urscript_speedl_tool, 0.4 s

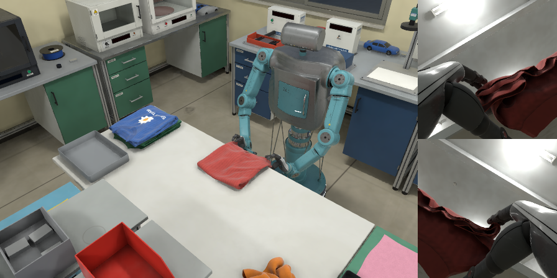R 95 1230 1535, -48 -6 -87, 3 -100 6, 96, tips 15 -12 123, 21 104 125, 4 107 125. L 253 1230 1381, -86 -6 -51, -6 100 -3, 96, tips 15 12 123, 21 -106 124, 4 -106 125. Base. Camera 1204, -3 60 80, 100 4 0

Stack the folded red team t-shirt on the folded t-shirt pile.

speedl(in_tool([-0.010, 0.016, 0.040, -0.09, -0.01, 0.00]), a=5) # right
rq_move(0) # right
set_thumb([0.000, 0.000, 0.000]) # right
set_index([0.000, 0.000, 0.000]) # right
set_middle([0.000, 0.000, 0.000]) # right
speedl(in_tool([-0.007, -0.015, 0.040, 0.11, 0.00, 0.00]), a=5) # left
rq_move(0) # left
set_thumb([0.000, 0.000, 0.000]) # left
set_index([0.000, 0.000, 0.000]) # left
set_middle([0.000, 0.000, 0.000]) # left
set_base([0.000, 0.000, 0.000])
